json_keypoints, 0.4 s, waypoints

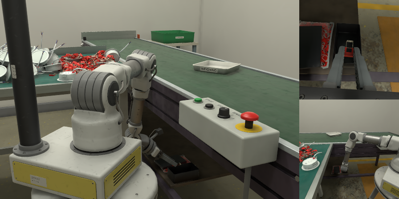R 573 -31 89, 52 -57 -64, -74 -67 0, 18. Camera -644 -438 769, 88 38 -29, 39 -92 0
{"arm": {"points": [511.0, 37.5, 165.8, 587.4, -17.7, 89.1, 558.9, -43.6, 89.0]}}

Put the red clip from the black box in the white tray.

{"arm": {"points": [500.2, 49.7, 182.3, 577.2, 0.4, 102.6, 553.0, -25.7, 103.3]}}
